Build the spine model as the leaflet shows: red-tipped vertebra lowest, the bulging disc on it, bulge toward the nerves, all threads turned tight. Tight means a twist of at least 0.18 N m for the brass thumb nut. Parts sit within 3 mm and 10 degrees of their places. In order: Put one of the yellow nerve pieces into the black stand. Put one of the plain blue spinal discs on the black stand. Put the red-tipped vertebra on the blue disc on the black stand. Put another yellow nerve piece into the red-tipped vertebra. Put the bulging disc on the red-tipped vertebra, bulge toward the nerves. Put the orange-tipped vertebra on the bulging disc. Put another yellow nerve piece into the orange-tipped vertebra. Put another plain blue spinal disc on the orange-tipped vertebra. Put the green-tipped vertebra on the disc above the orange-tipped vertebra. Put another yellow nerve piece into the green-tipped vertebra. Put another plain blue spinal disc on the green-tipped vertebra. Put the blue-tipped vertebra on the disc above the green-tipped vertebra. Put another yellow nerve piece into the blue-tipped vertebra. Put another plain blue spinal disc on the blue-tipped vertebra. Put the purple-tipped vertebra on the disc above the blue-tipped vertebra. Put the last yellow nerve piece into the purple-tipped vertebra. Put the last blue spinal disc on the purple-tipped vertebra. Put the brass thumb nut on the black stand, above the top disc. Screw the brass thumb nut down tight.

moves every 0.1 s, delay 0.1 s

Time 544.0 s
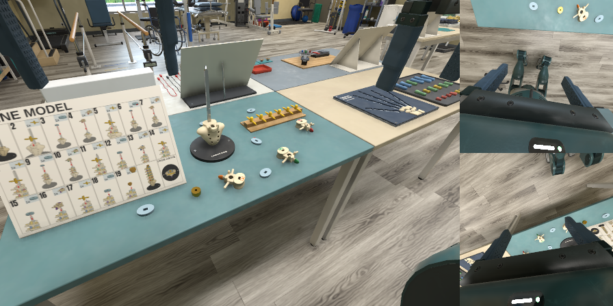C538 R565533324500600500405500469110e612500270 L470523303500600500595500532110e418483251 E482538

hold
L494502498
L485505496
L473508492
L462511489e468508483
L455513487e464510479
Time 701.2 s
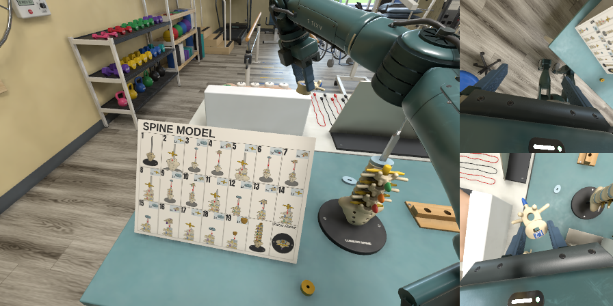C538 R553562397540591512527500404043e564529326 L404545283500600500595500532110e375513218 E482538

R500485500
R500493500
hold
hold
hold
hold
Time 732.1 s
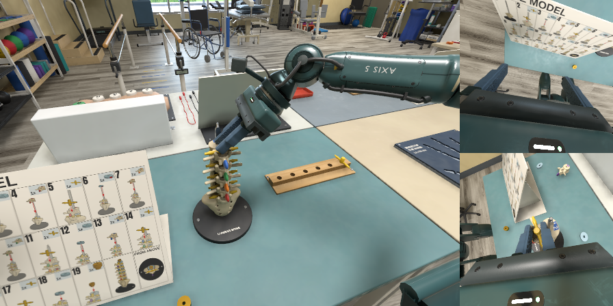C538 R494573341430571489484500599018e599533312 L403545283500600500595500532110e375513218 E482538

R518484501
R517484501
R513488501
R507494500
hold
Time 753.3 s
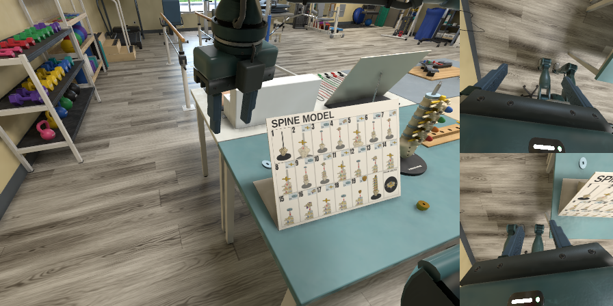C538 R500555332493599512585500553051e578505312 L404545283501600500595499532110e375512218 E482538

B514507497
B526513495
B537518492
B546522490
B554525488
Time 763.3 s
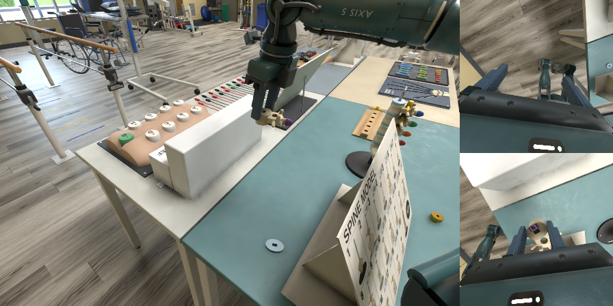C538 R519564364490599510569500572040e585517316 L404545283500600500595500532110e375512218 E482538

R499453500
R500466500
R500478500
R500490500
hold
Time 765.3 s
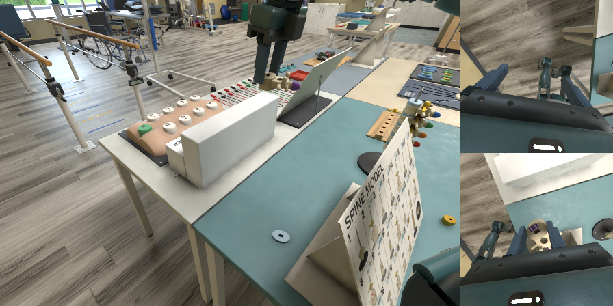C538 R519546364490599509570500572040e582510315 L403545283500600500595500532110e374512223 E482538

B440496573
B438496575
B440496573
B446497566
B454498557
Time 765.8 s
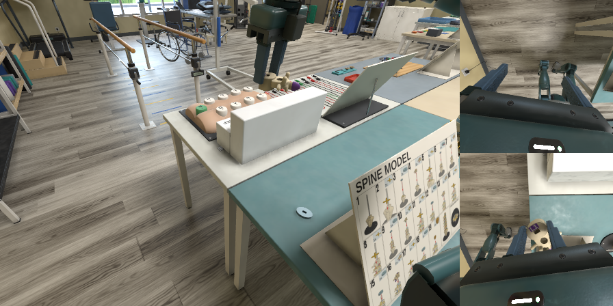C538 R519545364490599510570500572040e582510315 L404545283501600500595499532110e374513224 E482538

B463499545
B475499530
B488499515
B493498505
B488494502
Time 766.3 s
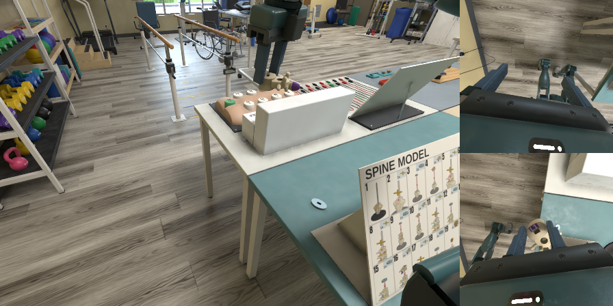C538 R519545364490599510570500572040e581510314 L403545283500600500595499532110e375513218 E482538

B476488505
B464483508
B454479511
B447475512
B442472513
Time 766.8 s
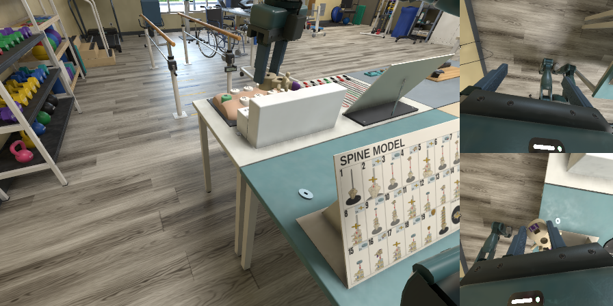C538 R519546364490599509570500572040e580510316 L404545283501600500595499532110e373512220 E482538

B440471514
B439470514
B441471514
B446473513
B453477511
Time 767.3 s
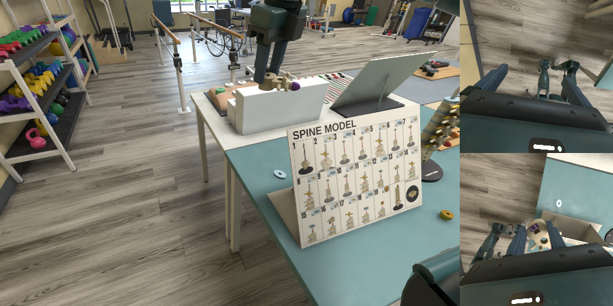C538 R519546364490599510570500572040e579510316 L403545283500600500595500532110e373513221 E482538

B460481509
B470486507
B481491505
B492496502
B498497500
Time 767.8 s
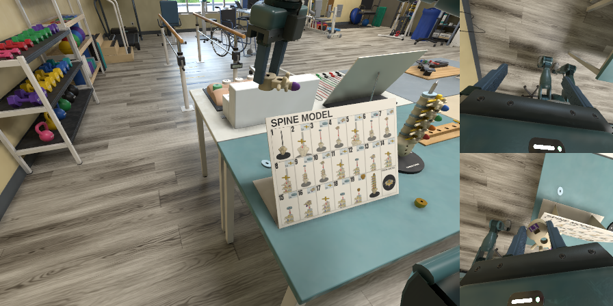C538 R519545364490599510569500572040e580510315 L403545283500600500595500532110e374513218 E482538

B498494500
B495489500
B492483500
B491479500
B489475500
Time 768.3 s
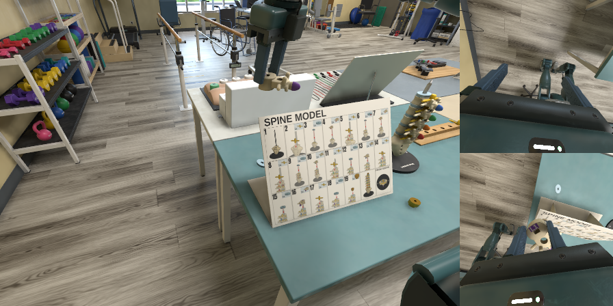C538 R519546364490599510570500572040e580510314 L404545283501600500595499532110e374513218 E482538

B488472500
B486468500
B485466500
B485464500
B484462500
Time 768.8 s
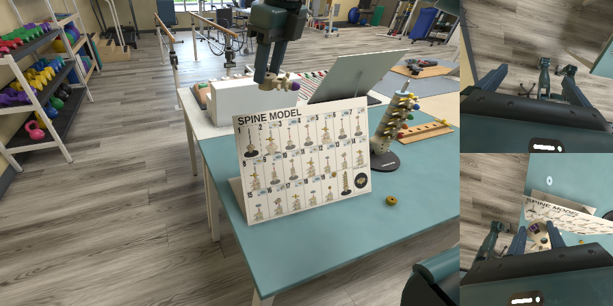C538 R519546364490599510570500572040e579510314 L403545283500600500595500532110e373512218 E482538

B484461500
B483461500
B484461500
B484462500
B485463500
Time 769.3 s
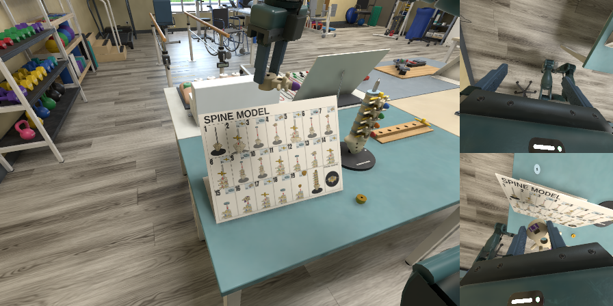C538 R519546364490599510570500572040e579510314 L404545283500600500595500532110e373513218 E482538

B485466500
B486469500
B488472500
B490475500
B491479500
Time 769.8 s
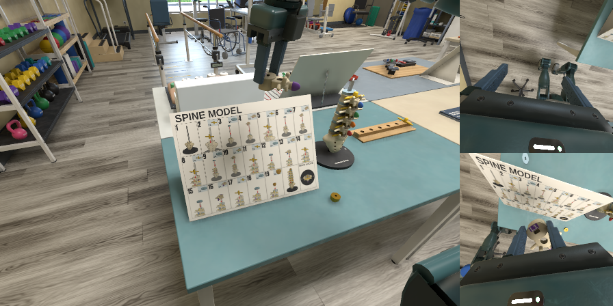C538 R519546364490599510570500572040e579510314 L403545283500600500595500532110e374513218 E482538

B493483500
B495488500
B497493500
hold
B501497500
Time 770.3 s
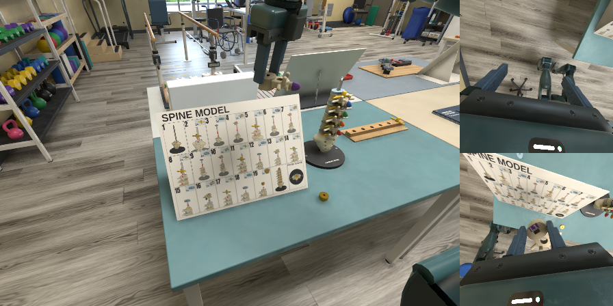C538 R519546364490599510570500572040e581510314 L403545283500600500595500532110e375512218 E482538

B503493500
B505487500
B507483500
B509479500
B510475500
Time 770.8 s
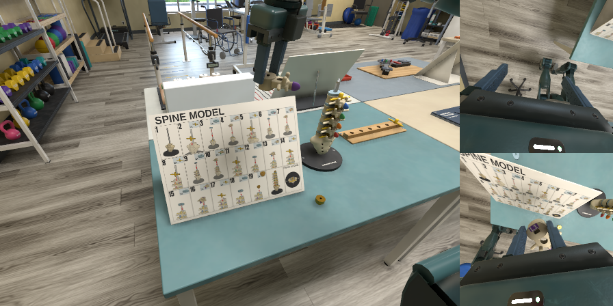C538 R519546364490599510570500572040e580510313 L403545283500600500595500532110e374513217 E482538

B511471500
B512468500
B514466500
B515464500
B515462499
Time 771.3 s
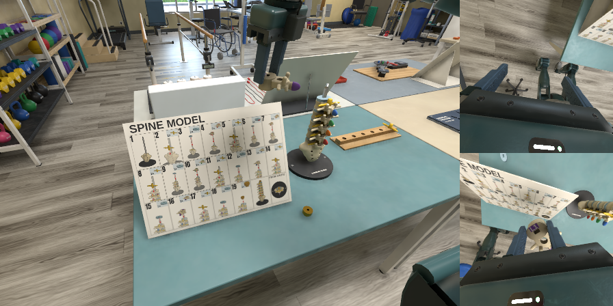C538 R519546364490599510570500572040e579510313 L404545283501600500595500532110e374513216 E482538

B515461499
B516460500
B516461500
B516462500
B515463500
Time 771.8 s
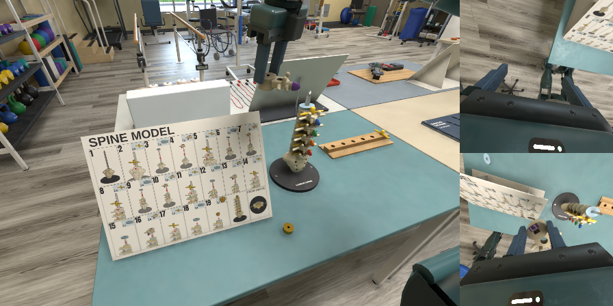C538 R519546364490599510570500572040e581510314 L403545283500600500595500532110e375512218 E482538

B514464500
B513467499
B512470499
B511474500
B509478500
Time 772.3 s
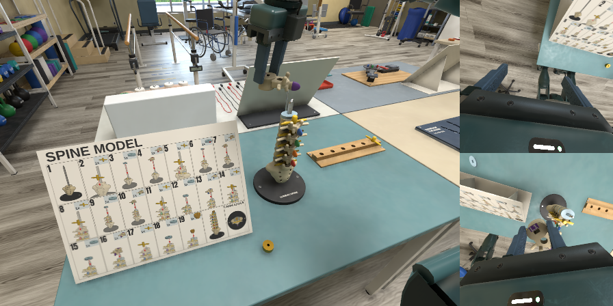C538 R519546364490599510570500572040e580510313 L403545283500600500595500532110e374512217 E482538

B508481500
B506485500
B504490500
B502495500
B505497500
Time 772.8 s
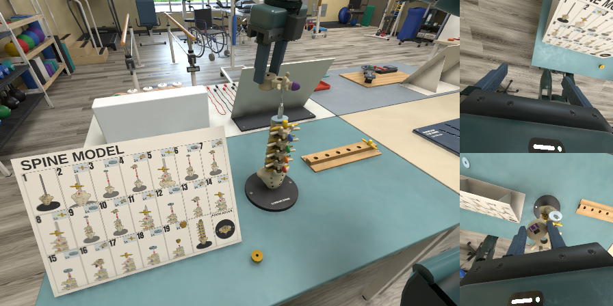C538 R519546364490599510570500572040e581510314 L403545283500600500595500532110e375512217 E482538

B517493500
B532487501
B543483501
B545482501
B538484500
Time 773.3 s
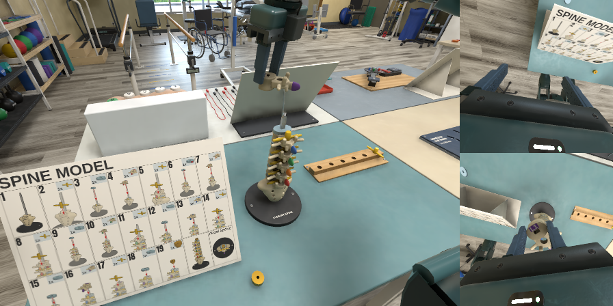C538 R519546364490599510570500572040e581510311 L403545283500600500595500532110e375513215 E482538

B524489500
hold
hold
hold
hold
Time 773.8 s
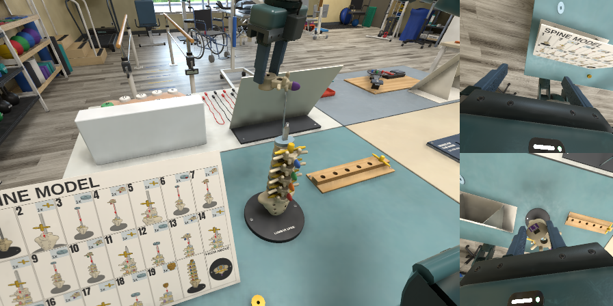C538 R519545364490599510569500572040e581510314 L404545283500600500595500532110e375512218 E482538

hold
hold
hold
R501499499500502500500
R502499498500504500500
R504499495500507500500
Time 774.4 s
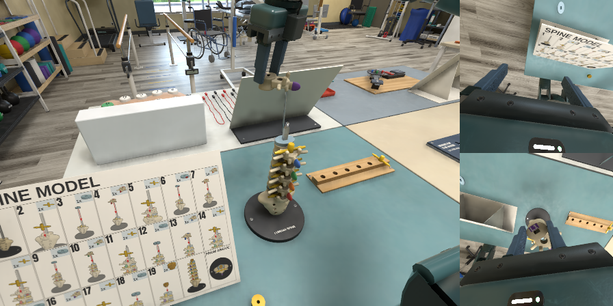C538 R519545364490599510571500571040e581510314 L404545283500600500595500532110e375512218 E482538

R505499492500511500500
R508500488500515500500
R509502485500518500500
R510505482500520500500
R510508480500520500500
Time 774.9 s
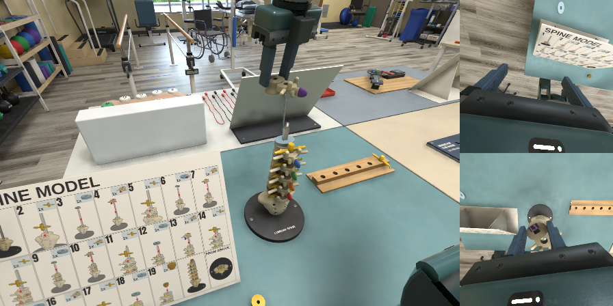C538 R522546359493599512586500551040e586509311 L403545283500600500595500532110e375513218 E482538

R511509479500520500500
R510511480499520500500
R510513481499520500500
R509514482500519500500e512500491
R508512485500517500500
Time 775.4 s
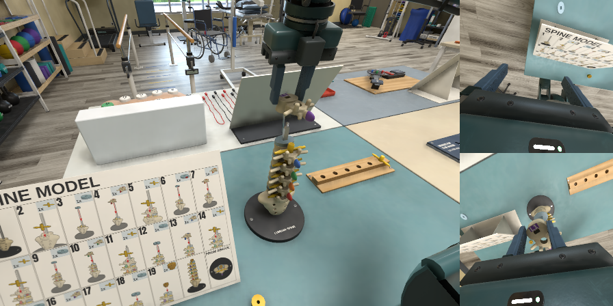C538 R528552348498599514598500517040e594510307 L404545283501600500595500532110e375512218 E482538

R506510488500513500500
R504508492499509500500
R502505495500506500500
R501503498
hold
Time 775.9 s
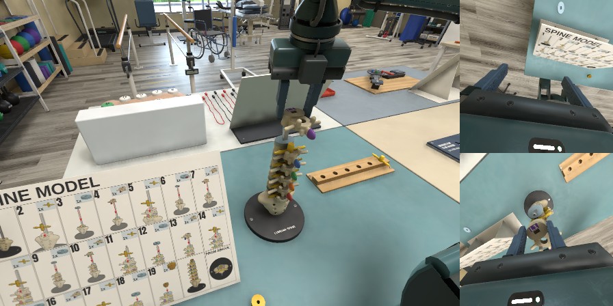C538 R530556343500599514600500499040e597511304 L403545283500600500595500532110e375513218 E482538

R500500500
hold
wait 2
R500500505
R500502511500501500500
R499504515
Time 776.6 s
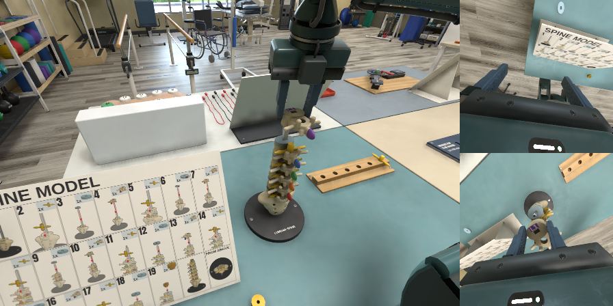C538 R530556345500599514600500499040e597511304 L403545283500600500595500532110e375513218 E482538

R499505515500501500500
R500506510
R500507504
R500507500
R500505499
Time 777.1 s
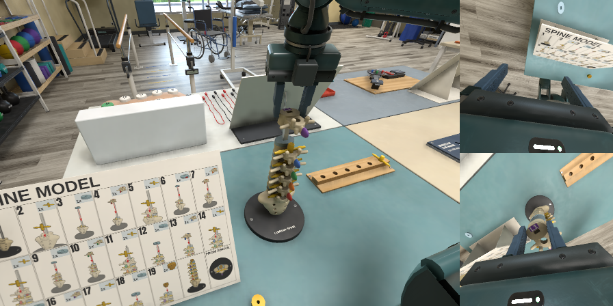C538 R530559350500599514600500497040e595512307 L403545283500600500595500532110e375513218 E482538

hold
hold
hold
R500504500
R500510500
R500518500
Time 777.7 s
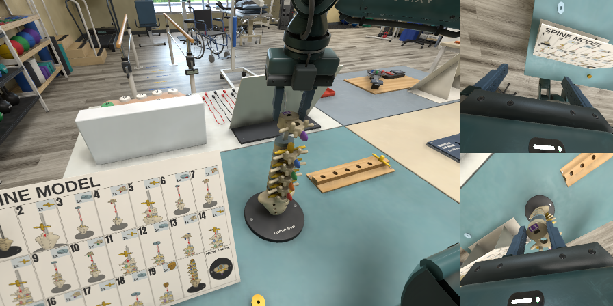C538 R530561349500599514600500497040e596513307 L404545283500600500595500532110e375513218 E482538

R500522500
R500518500
R500511500
hold
hold
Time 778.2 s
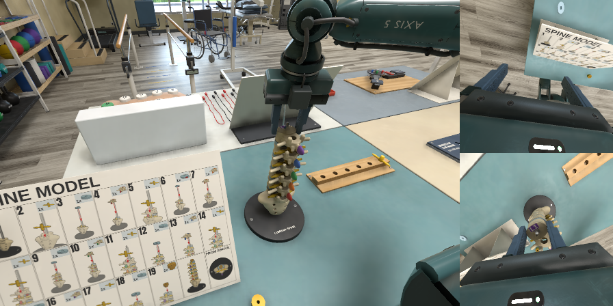C538 R530569350500599514600500497040e597516308 L403545283500600500595500532110e375513218 E482538

hold
R500501500500500500510
R500501500500500500507
hold
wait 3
R500499498
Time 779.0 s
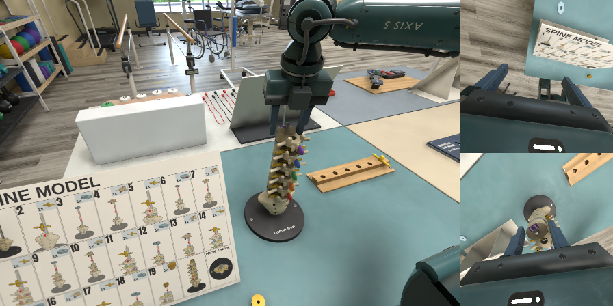C538 R530570350500599514600500497047e597516308 L403545283500600500595500532110e375513218 E482538

R500496495e500495497
R500491490
R500486486
R503478484501500500500
R508471486502500500500
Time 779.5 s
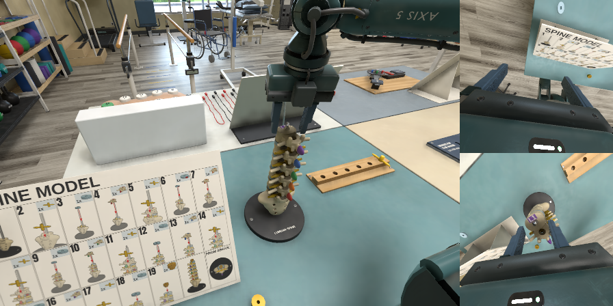C538 R530565345500599514600500497047e598514306 L403545283500600500595500532110e375513218 E482538

R516468495503499500500
R524471505503498500483
R533478514504498500500
R538486520505498499500e518510487
R543493524505498499500e519513487
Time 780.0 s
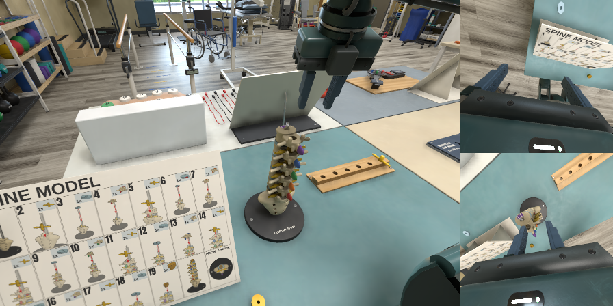C538 R542551346500598521600501500033e605515300 L404545283501600500595500532110e375512218 E482538

R546497526505499500500e519517488
R547500527505499500500e518519488
R547500527505498500500
R546500527505498499500
R547499526506498499500
